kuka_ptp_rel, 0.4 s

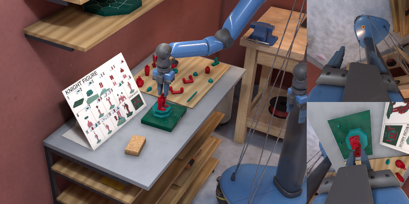R joints -5 30 68 0 -97 -38, 609 -169 992, 0 1 -100, 68 -73 -1, 21. L joints -2 -49 144 0 -99 2, 132 215 1010, -7 1 -100, 0 -100 -1, 78. Torso joints 845. Base. Camera 1271 1485 2170, -29 -77 -57, -94 34 1

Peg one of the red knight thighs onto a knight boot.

R: PTP_REL {A1 3.35, A2 -1.93, A3 6.18, A4 -0.54, A5 -3.12, A6 5.79}
L: PTP_REL {A1 -0.52, A2 0.03, A3 0.01, A4 0.01, A5 -0.06, A6 0.52}
